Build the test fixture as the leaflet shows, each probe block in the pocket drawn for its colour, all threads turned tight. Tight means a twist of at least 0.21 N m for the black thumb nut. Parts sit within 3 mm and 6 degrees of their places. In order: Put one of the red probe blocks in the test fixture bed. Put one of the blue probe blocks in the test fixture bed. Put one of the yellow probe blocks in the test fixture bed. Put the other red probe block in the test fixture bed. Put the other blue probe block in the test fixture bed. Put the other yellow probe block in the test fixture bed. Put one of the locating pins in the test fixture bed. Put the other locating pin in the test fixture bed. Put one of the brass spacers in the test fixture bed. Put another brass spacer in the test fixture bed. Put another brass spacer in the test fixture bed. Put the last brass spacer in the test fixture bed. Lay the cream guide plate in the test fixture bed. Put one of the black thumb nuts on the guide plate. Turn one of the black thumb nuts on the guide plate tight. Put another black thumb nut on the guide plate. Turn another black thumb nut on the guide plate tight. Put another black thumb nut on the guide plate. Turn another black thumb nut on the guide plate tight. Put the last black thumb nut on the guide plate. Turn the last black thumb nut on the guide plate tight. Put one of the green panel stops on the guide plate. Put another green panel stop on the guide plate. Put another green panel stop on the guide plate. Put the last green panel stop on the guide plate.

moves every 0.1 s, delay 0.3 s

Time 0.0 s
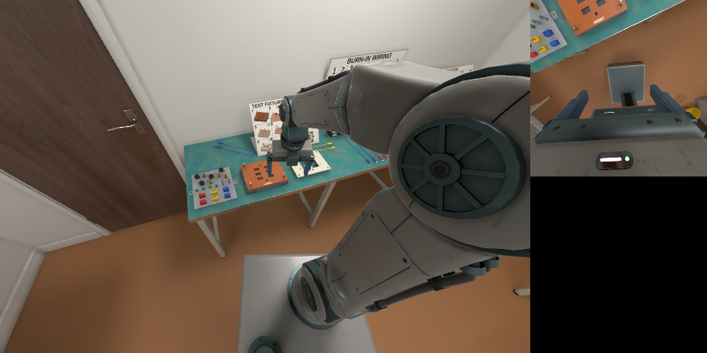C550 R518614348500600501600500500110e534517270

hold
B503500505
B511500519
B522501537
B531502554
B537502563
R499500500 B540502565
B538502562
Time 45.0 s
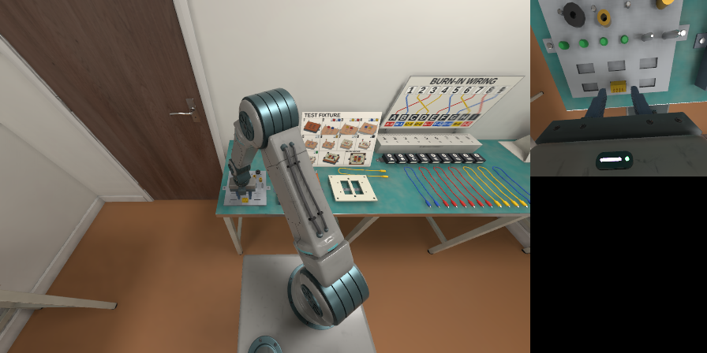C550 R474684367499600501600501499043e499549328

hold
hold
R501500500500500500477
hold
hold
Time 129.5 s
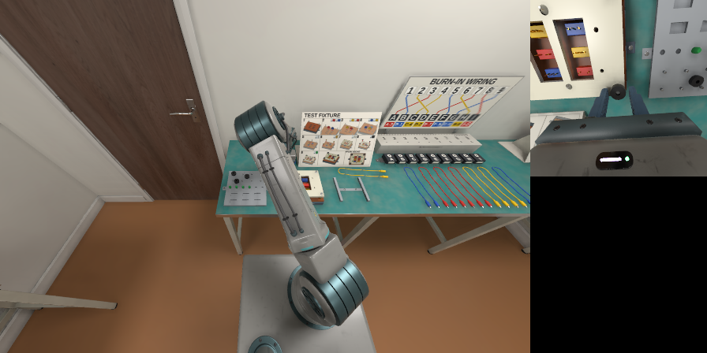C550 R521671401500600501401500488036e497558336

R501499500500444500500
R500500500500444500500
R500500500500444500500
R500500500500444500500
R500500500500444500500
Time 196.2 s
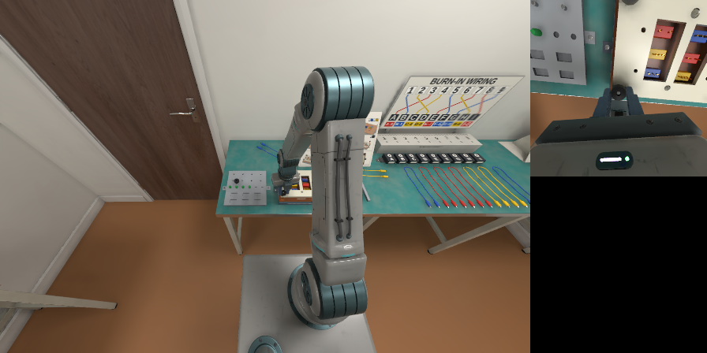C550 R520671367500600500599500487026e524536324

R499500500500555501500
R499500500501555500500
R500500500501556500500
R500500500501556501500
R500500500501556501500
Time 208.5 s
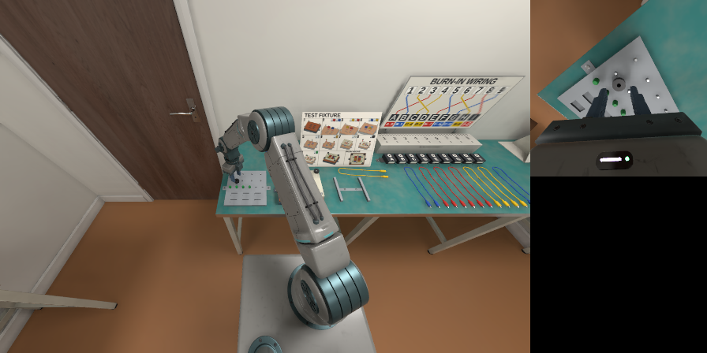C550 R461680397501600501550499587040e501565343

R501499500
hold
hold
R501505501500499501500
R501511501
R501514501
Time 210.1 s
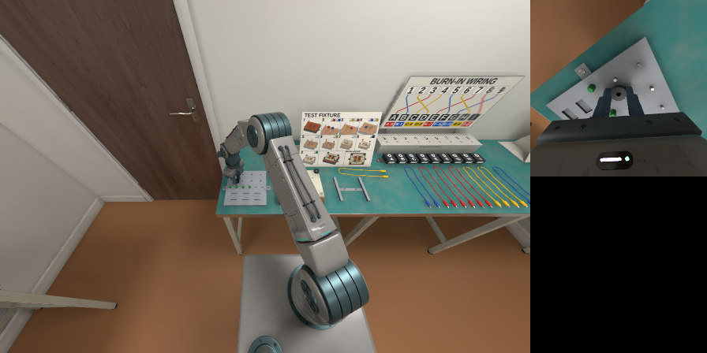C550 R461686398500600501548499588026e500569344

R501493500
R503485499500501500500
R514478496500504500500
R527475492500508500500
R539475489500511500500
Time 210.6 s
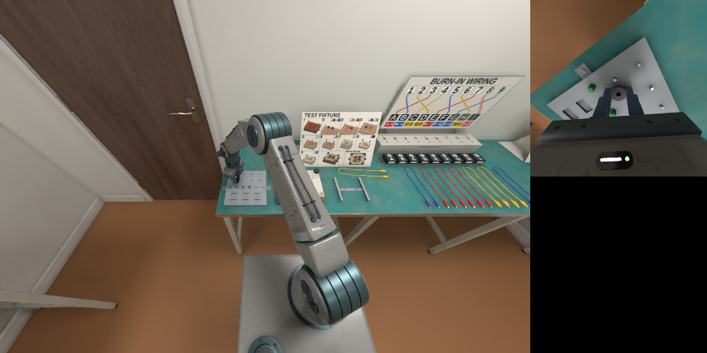C550 R461684397500600501548499588026e501567343

R546478487500513500500
R549482486499514500500
R550484486499515500500
R551486486499515500500
R551488486500515500500
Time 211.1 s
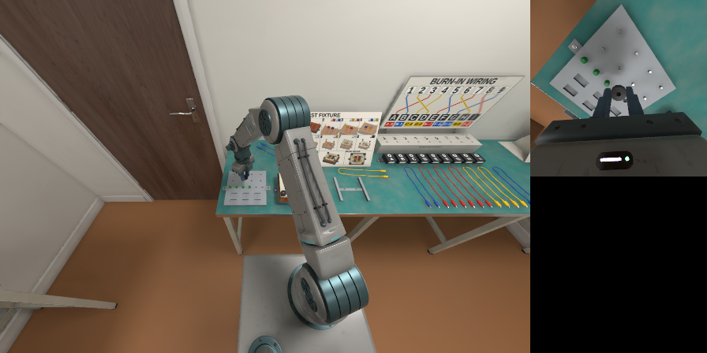C550 R481671391500600502565499576026e513551336

R551490486500515500500
R551490486499515500500
R551491486499515500500
R552492486500515499500
R552493485500515499500
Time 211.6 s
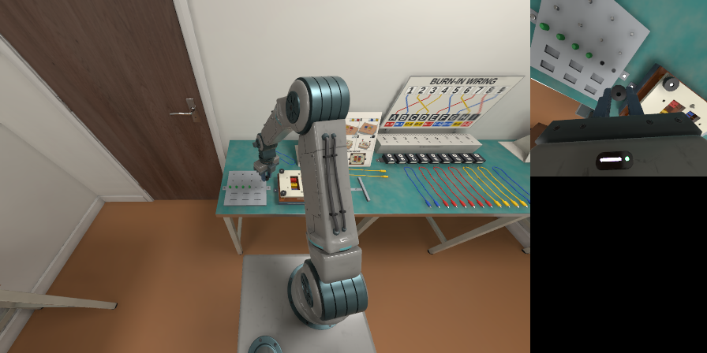C550 R506666384499600501582500557026e526540328

R551494485500516500500
R552496486500516500500
R552498486500515500500
R552500486499515500500
R551501486499515500500
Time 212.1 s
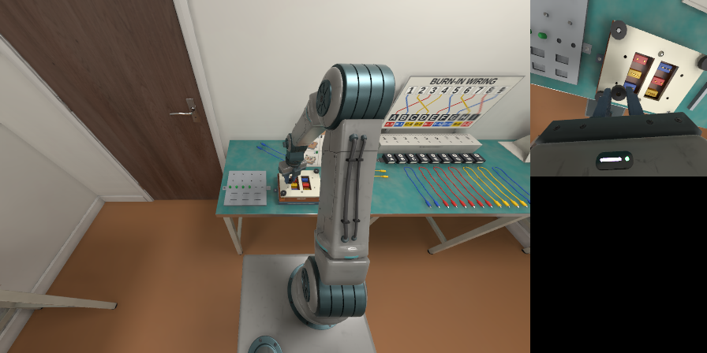C550 R536662375500600502596500528026e537534321

R547506487500514500500
R541510488500512500500
R528513492500508499500
R515512496500504499500
R505508499
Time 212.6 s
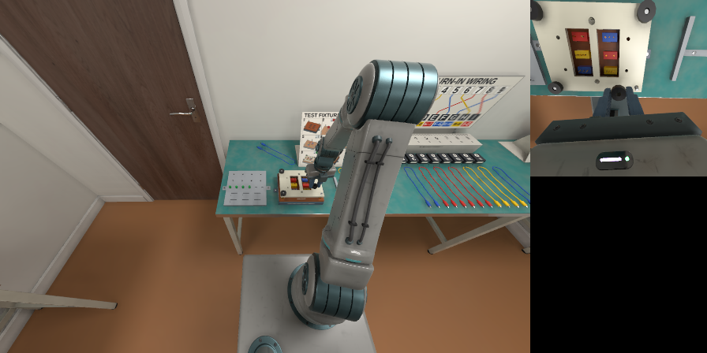C550 R560663369500600501600500505026e548533319

hold
R500500500
hold
hold
R500502500
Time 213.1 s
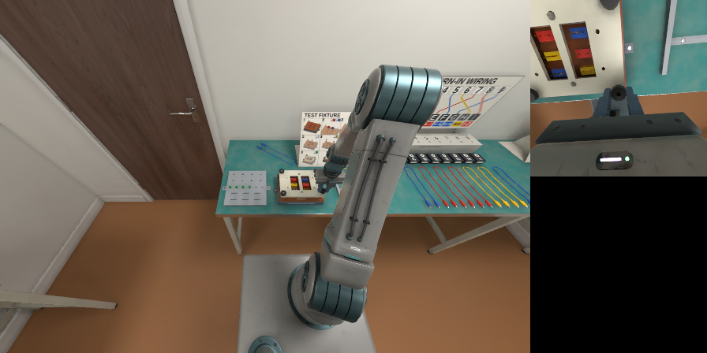C550 R566667367501600501600499499026e550535321

R499504500
R499506500
R500506500
R500506500
R500505500
hold
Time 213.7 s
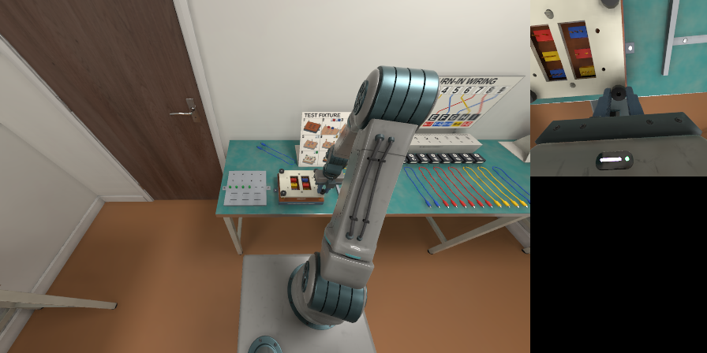C550 R566670367500600501600500499026e550536322

hold
hold
R500500500500513500500
R500500500500527500500
R500500500500540500500
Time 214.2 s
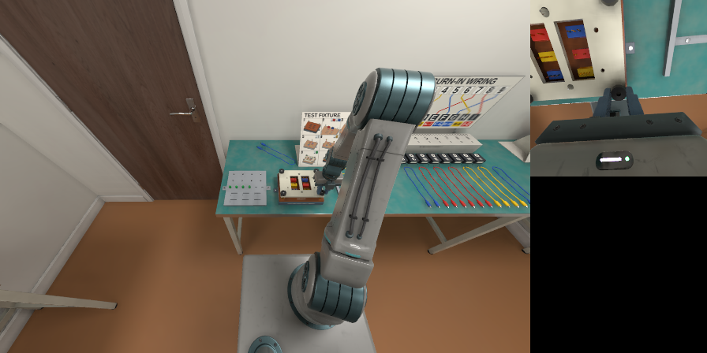C550 R565671367501600501600499499025e551537323

R500500500500547501500
R500500500500551501500
R500500500500552500500
R500500500500552500500
R500500500501551500500
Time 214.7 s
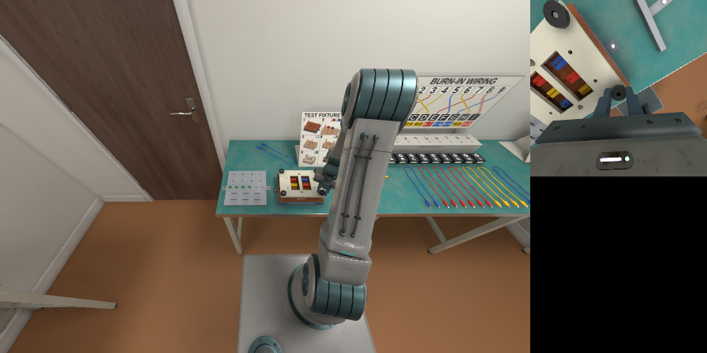C550 R565671367500600501574500433025e544538325

R500500500500551500500
R500500500500552500500
R500500500501552500500
R500500501500551500500
R500500501500551500500
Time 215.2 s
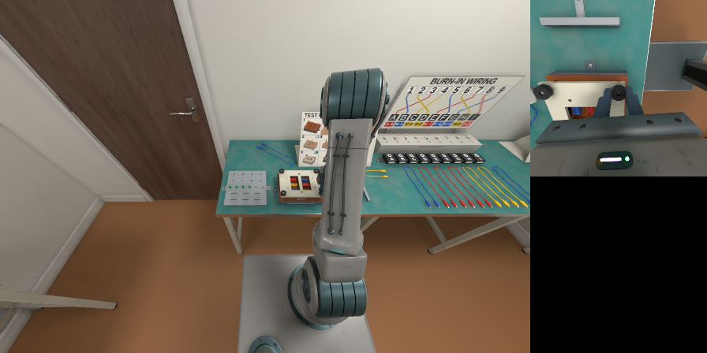C550 R566671367500600501488501401025e534539328

R500500501500552500500
R500500501500552500500
R500500501501550500500
R500500501501543500490
R500500501500534500511
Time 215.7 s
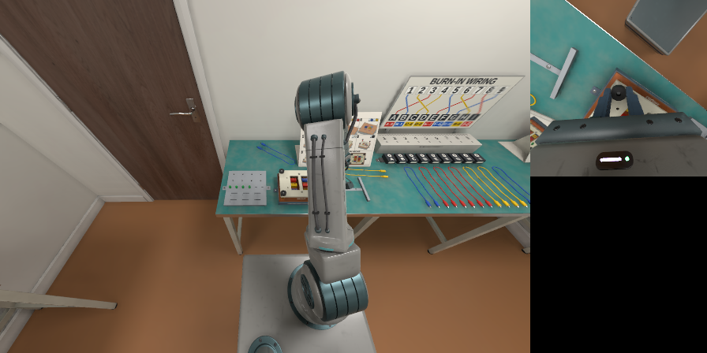C550 R566671366501600501408501461025e524543331

R500500501500519500500
Re495503502
R501500499500501500500
R500500500500498500500
R500500500500486500500
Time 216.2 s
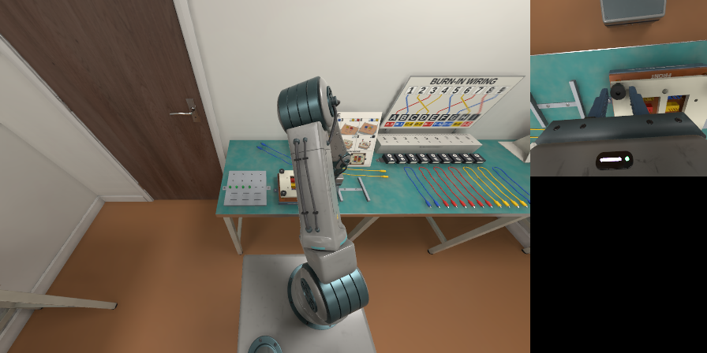C550 R566671367501600501400501501036e518546333

R500500500500472500500
R500500499500458500500
R500500500500449500500
R500500500500445500500
R500500500500444500500
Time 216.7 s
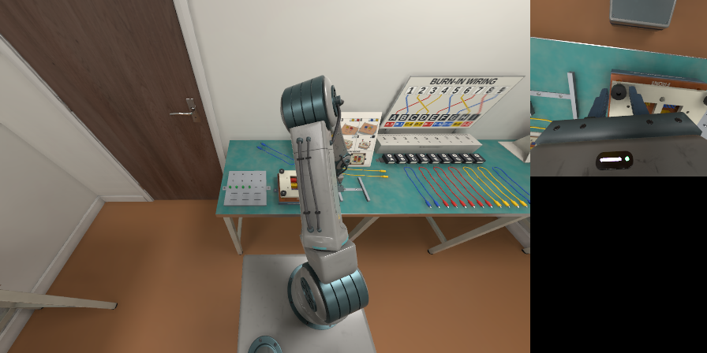C550 R566671367501600501410501455036e522544332

R500500499500444500500
R500499500500444500500
R500499500500444500500
R500500500500444500500
R500500499500445500500
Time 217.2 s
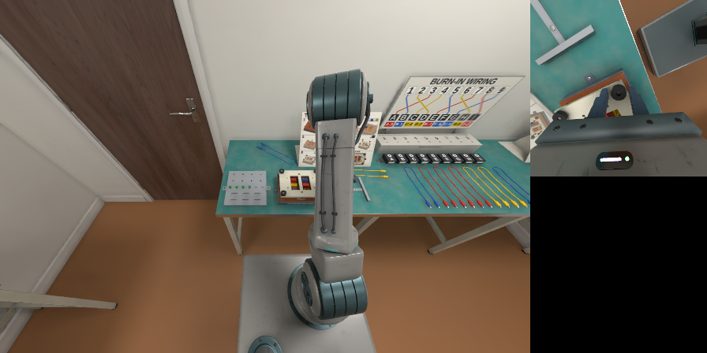C550 R565671367501600501482501402036e533540329

R500500500500445500500
R500500500500444500500
R500500500500444500500
R501500500500444500500
R500500500500445500500
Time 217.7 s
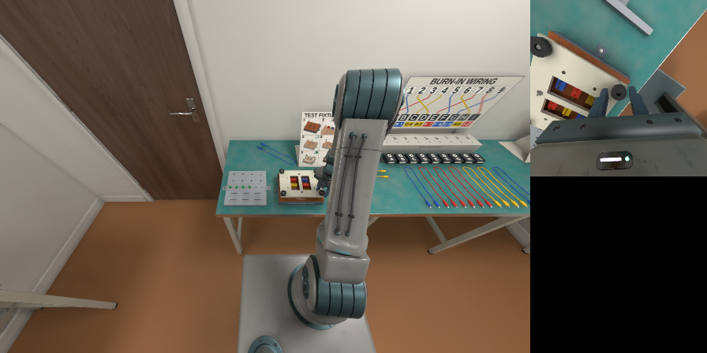C550 R565671367500600501582500443036e544538325

R500500500500445500500
R500500500500444500500
R500500499500444500500
R500500499500445500500
R500500500500445500500
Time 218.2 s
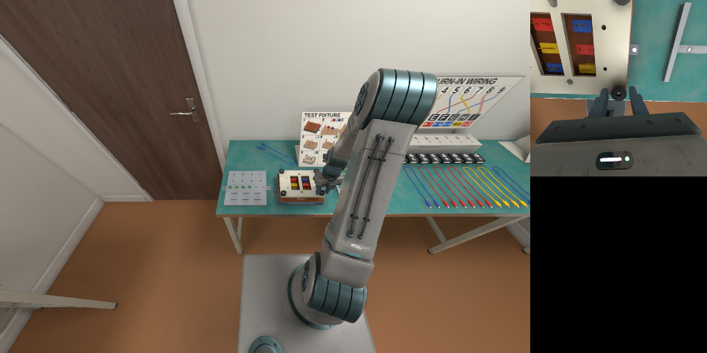C550 R565671367500600501595500531036e554537322

R500500500500444500500
R501500500500444500500
R501500500500444500500
R500499500500445500500
R500500500501445500500
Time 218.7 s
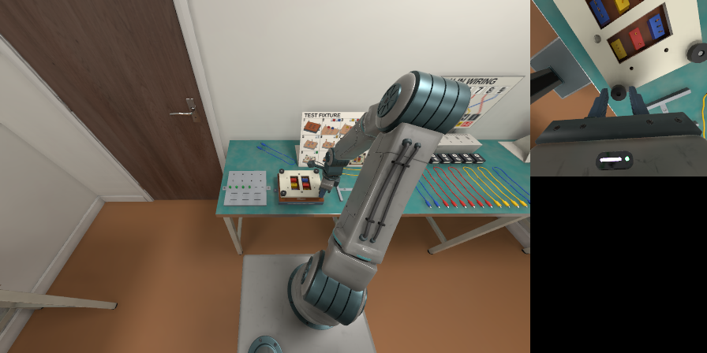C550 R566671367500600500512500599036e564538319

R500500500500444500500
R500500500500444500500
R500500500500445500500
R500500499500446500500
R500500500500453500500
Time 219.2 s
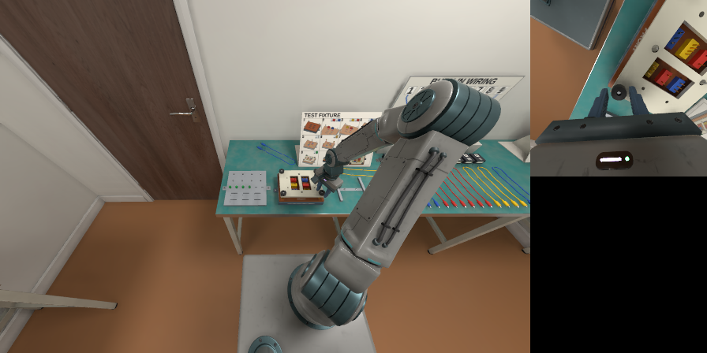C550 R565671367501600501421500561036e574541316

R500500500500464500500
R500500500500480500500
hold
hold
R500500500500500500479
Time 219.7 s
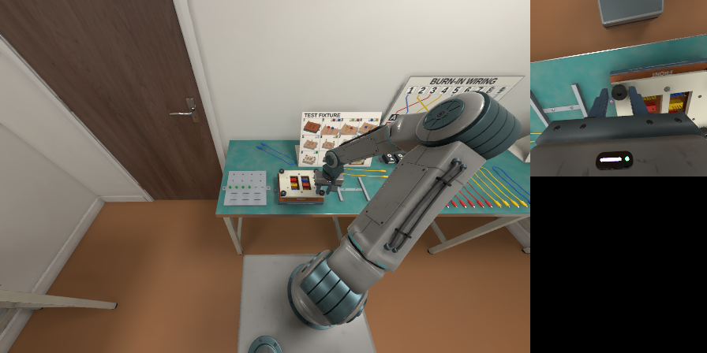C550 R565671367501600501400501501036e582544313

hold
hold
hold
hold
hold
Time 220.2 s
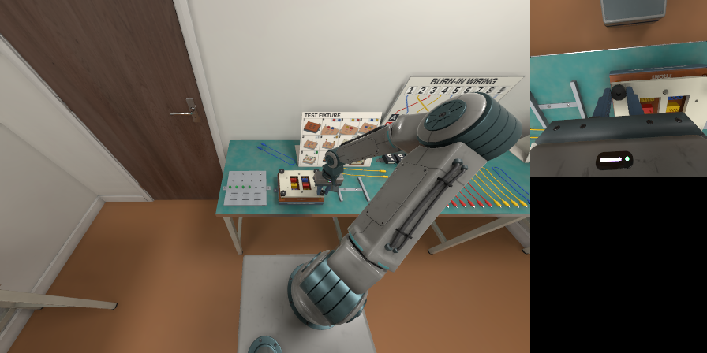C550 R565671367501600501400501501026e583545313

R501500500500514500500
R501500500500529500500
R501500500500543500500
R500500500500552500500
R500500500500556500500
R500500500500556500500
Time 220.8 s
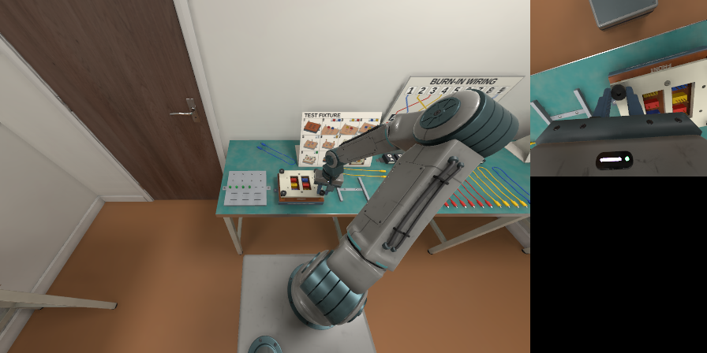C550 R565671367500600501407500537026e579543315

R500500500500556500500
R500500500500556500500
R500500500500556500500
R500500500500556500500
R500500500500556500500
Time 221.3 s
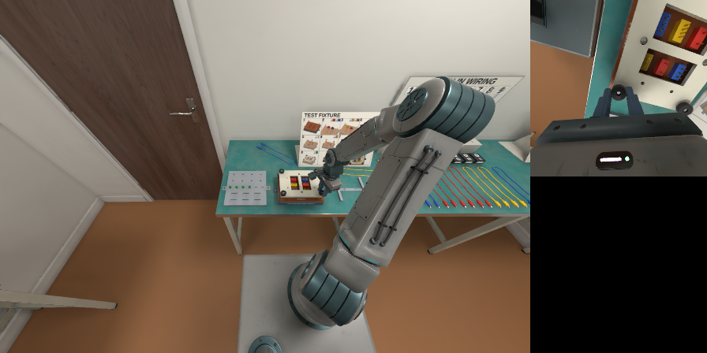C550 R565671367500600501494499600026e568539318

R500500500500556500500
R500500500500555500500
R500500500500555500500
R500500500500556500500
R500500500500556500500
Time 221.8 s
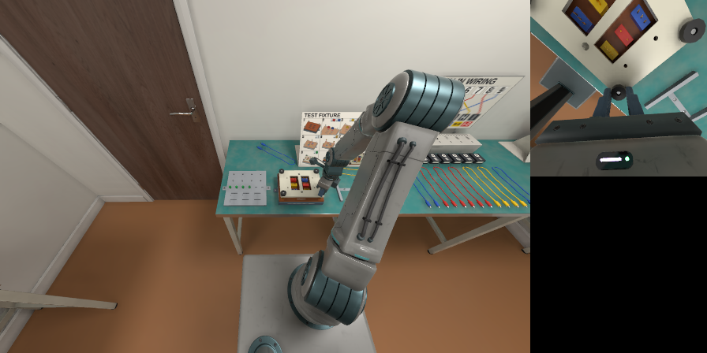C550 R565671367500600501577499564026e558537321

R500500500500556500500
R500500500500556500500
R500501500500555500500
R500501500500555500500
R500501500500556500500
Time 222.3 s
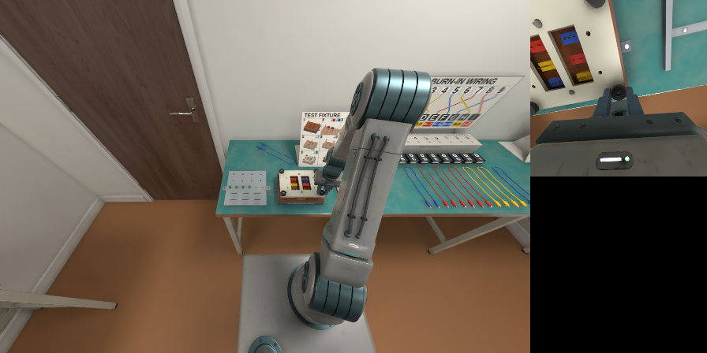C550 R565671367500600501594500466026e548537324

R500501500500556500500
R500501500500556501500
R500501500500556501500
R500501500500555500500
R500501500500555500500
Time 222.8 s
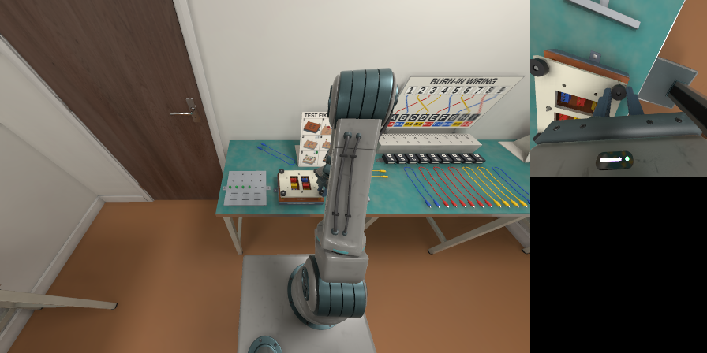C550 R566671367500600501509501400026e538539327

R500501500500556500500
R500501501500556500500
R500501501500556500500
R500501501500554500500
R500501501500546500500
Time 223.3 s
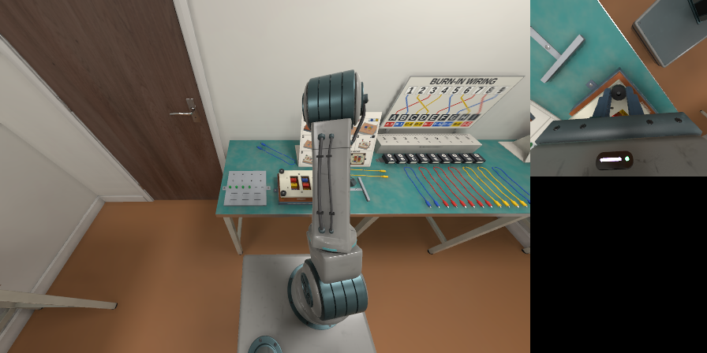C550 R566671367501600501419501441026e527542331

R500501501500536500510e483509505
R500500501500521500500
R500500500500505501500
R500500499500487500500
R500501499500472500500
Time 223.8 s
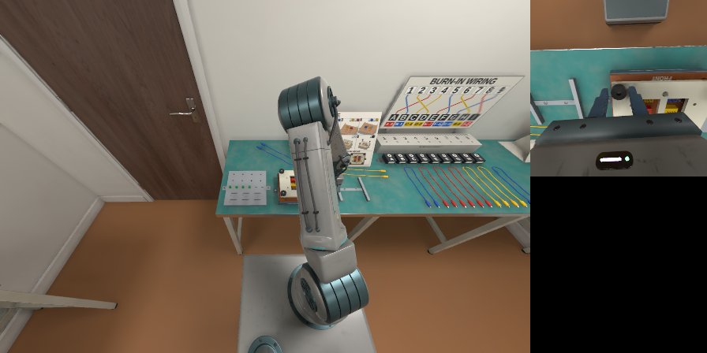C550 R566671367501600501400501501036e518546333

R500500500500458500500
R500500500500448500500
R500500500500444500500
R500500500500444500500
R500499500500444500500
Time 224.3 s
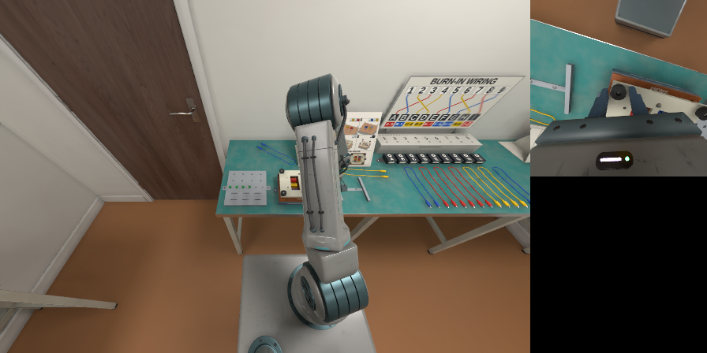C550 R565672367500600501415501447036e524543332

R500499499500444500500
R500500499500445500500
R500500500500445500500
R501500500500444500500
R500500500500444500500
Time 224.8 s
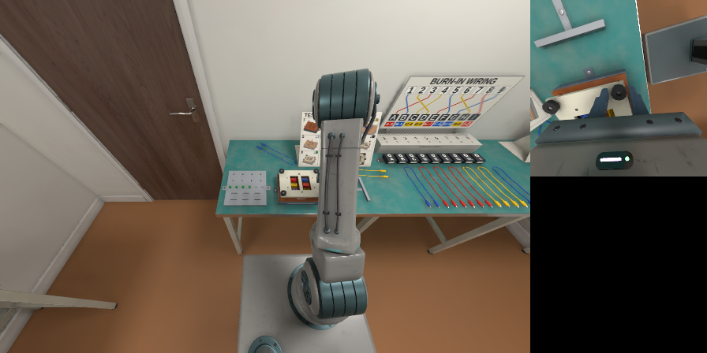C550 R565671367500600501513501401036e535539328

R500500500500444500500
R500500500500444500500
R500500500500445500500
R500500500500445500500
R500500500500444500500
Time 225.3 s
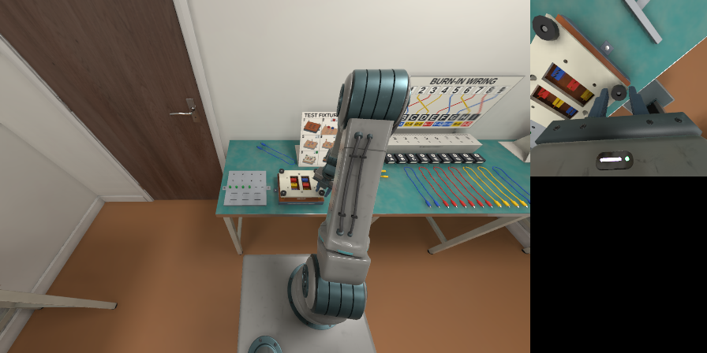C550 R565672367500600501592500461036e546538325

R501500499500444500500
R501500499500445500500
R500500500500445500500
R500500500500444500500
R500500500500444500500
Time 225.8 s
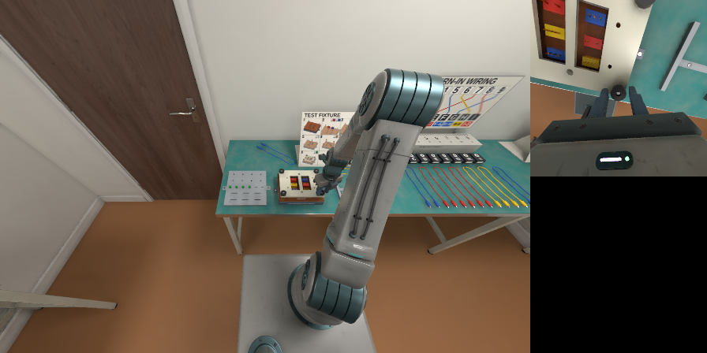C550 R566672367500600501581499558036e556538322

R500500500500445500500
R500500500500445500500
R500499500500444500500
R500500500500444500500
R500500500500445500500
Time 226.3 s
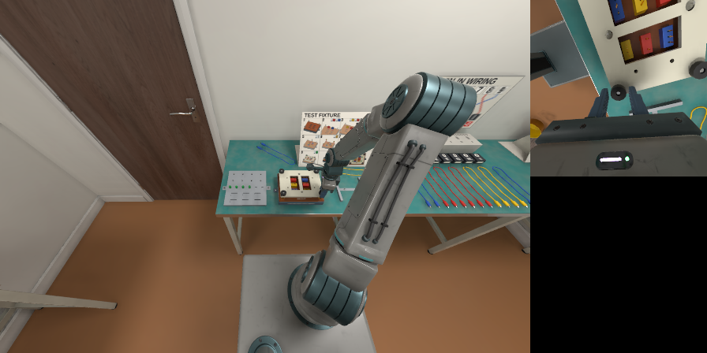C550 R566671367500600500491500600036e566539319

R500500500500445500500
R500500500500444500500
R500500500500445500500
R500500500500454500500
R500500500500464500500
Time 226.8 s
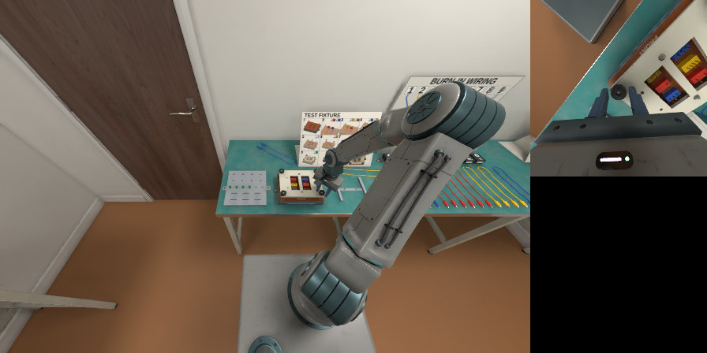C550 R565671367501600500415500552036e577542316

R500500500500480500500
R500500500500493501500
hold
R500500500500500500479
hold
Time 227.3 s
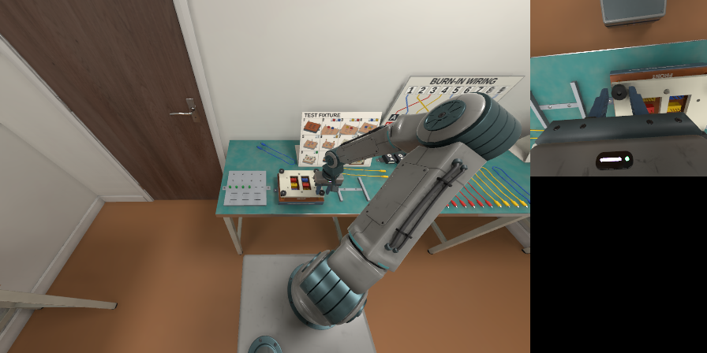C550 R565671367501600501400501501036e583545314

hold
hold
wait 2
R501500500500514500500
R501500499500530500500
R501500499500543500500
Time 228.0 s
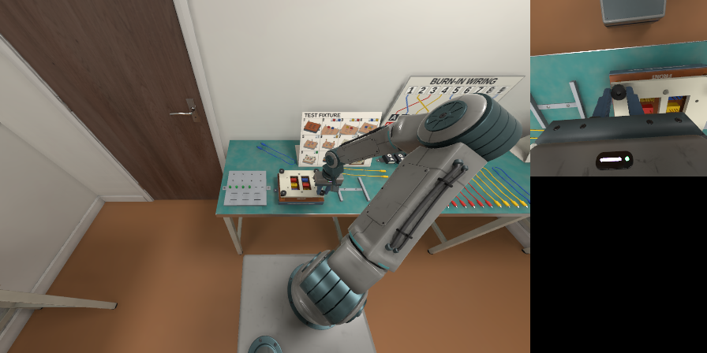C550 R565671367500600501400500501026e583545314

R500500499500551500500
R500500499500556500500
R500500499500557500500
R500500500500556500500
R500500500500556500500
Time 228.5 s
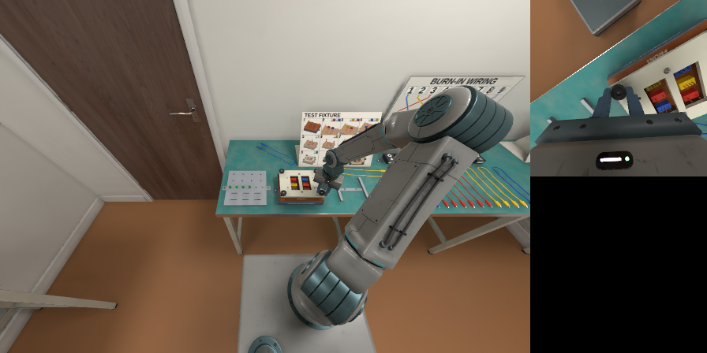C550 R565671367500600501422500563026e574541316

R500500500500556500500
R500500500500556500500
R500500500500556500500
R500500500500556500500
R500500500500555500500
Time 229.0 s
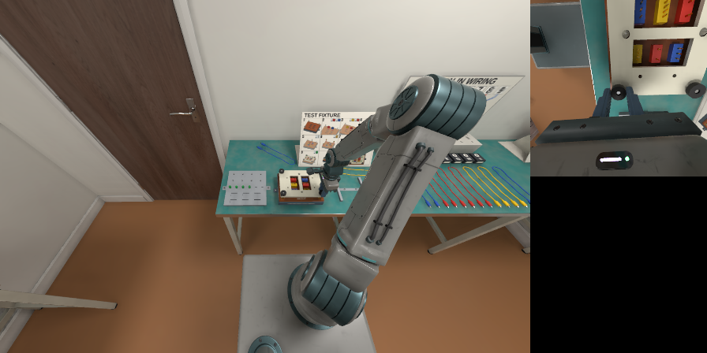C550 R566671367500600501515499599026e564538319

R500500500500555500500
R500500500500556500500
R500500500500556500500
R500501501500556500500
R500501501500556500500
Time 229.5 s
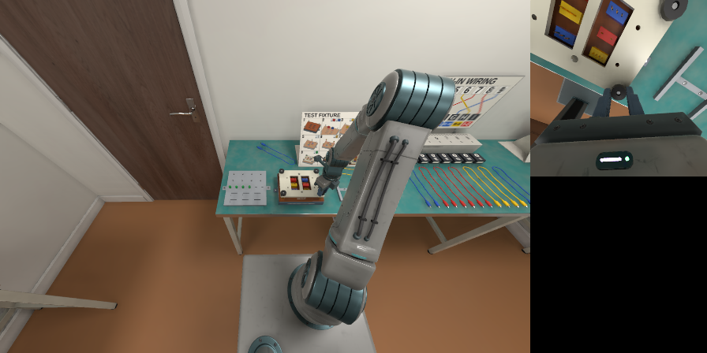C550 R565671367500600501596500528026e554537322

R500501501500555500500
R500501501500555500500
R500501501500556500500
R500501501500556500500
R500501501500556500500
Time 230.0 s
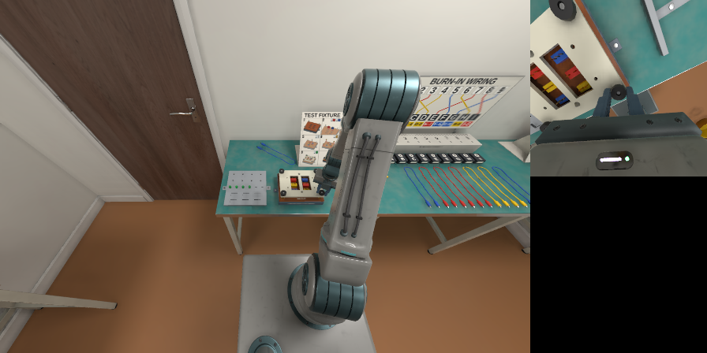C550 R565672367501600501580500440026e544538326

R500501501500556500500
R500501501500555500500
R500501500500555500500
R500501500500556500500
R500501500500556500500
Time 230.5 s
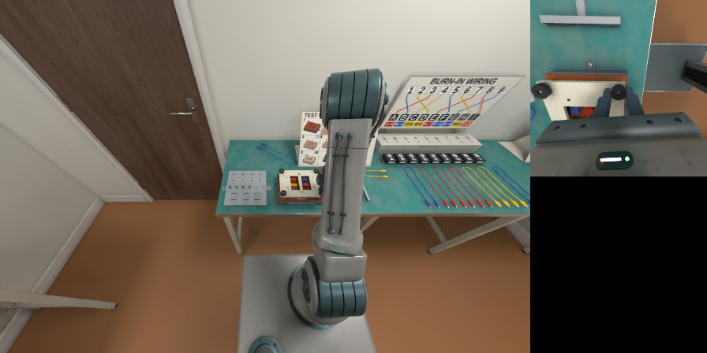C550 R565672367501600501489501401026e533540329

R500501500500556500500
R500501500500554500500
R500501500500546500500e480510507
R500501500500536500510
R500501500500521500500
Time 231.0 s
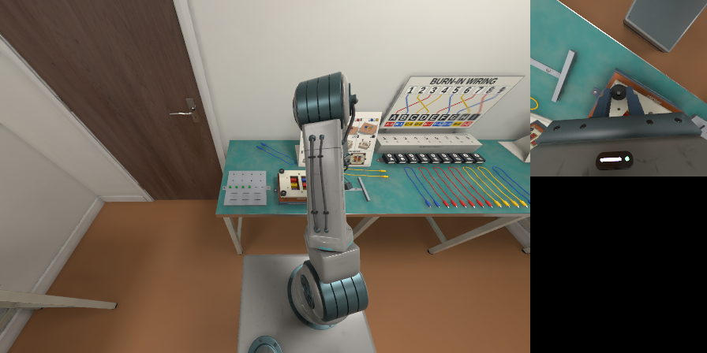C550 R565672367501600501409501459026e522544332

hold
hold
R500500500500497500500
R500500500500486500500
R500500500500472500500
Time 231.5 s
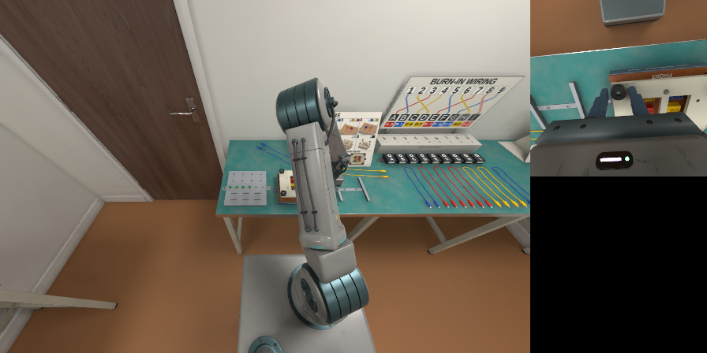C550 R565672367501600501400501502036e517547334

R500499500500458500500
R500499500500449500500
R500500499500445500500
R500500500500444500500
R500500500500444500500
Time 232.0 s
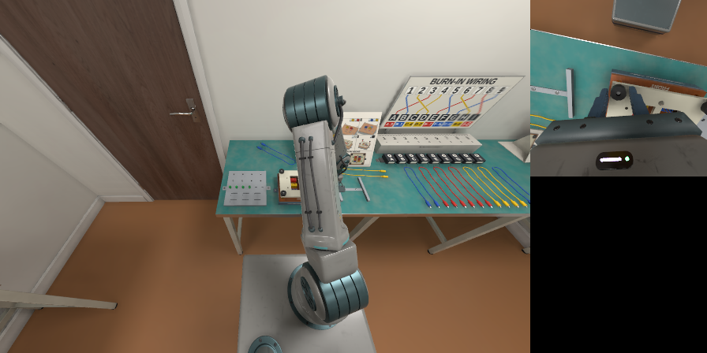C550 R565672367501600501415501447036e524543332

R500499500500444500500
R501500499500444500500
R500500500500444500500
R500500500500445500500
R500500500500445500500
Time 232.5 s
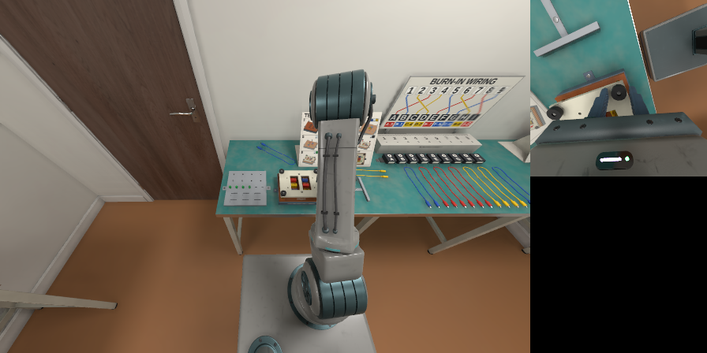C550 R565672367501600501493501400036e535539328

R500500500500444500500
R500500500500444500500
R500499500500445500500
R500500499500445500500
R501500500500444500500
